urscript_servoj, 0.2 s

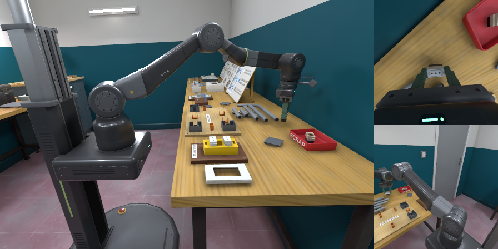R joints -17 70 28 0 81 49, 786 159 852, 1 0 -100, -52 -85 0, 47. Torso joints 408. Base. Camera 376 -666 1128, -4 93 -35, 100 3 -4
servoj([-0.3036, 1.2253, 0.4965, -0.0015, 1.4122, 0.8503])
rq_move(147)
set_torso([0.408])
set_base([0.000, 0.000, 0.0000])

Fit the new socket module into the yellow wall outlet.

servoj([-0.2948, 1.1424, 0.5752, -0.0018, 1.4174, 0.8153])
rq_move(170)
